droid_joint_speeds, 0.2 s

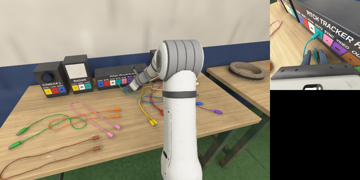R joints 8 28 103 65 46 -109, 672 59 24, 41 60 -69, 82 -57 -1, 28. Torso joints 335. Base. Head -12 38. Camera 9 133 530, 77 -16 -61, -20 -98 0

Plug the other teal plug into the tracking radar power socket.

[0.00, 0.05, 0.04, 0.08, -0.04, -0.11, 0.75, 0.000, 0.000, 0.000, 0.00, 0.00, 0.00]
